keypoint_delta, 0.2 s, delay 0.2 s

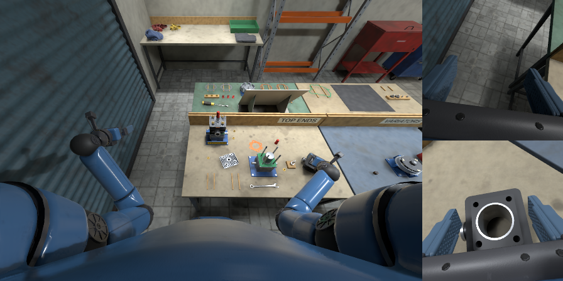R 644 762 373, 46 64 61, 80 0 -60, 94. L -437 528 420, -12 62 78, 99 0 15, 94. Base. Head 0 56. Camera 852, 0 83 56, 100 0 0

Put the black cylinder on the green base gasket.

R499513499 L500500500 B500500500 E500500
